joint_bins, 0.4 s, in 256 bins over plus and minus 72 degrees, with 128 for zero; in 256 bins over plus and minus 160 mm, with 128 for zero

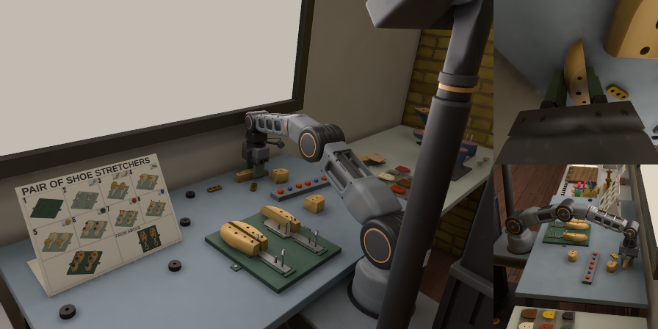R joints 8 59 44 0 77 84, 676 -86 21, 0 0 -100, -100 3 0, 35. Torso joints 327. Base. Camera -316 730 600, 72 -57 -40, -60 -80 5

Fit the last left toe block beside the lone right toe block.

128 121 130 129 133 124 64 128 128 128 128
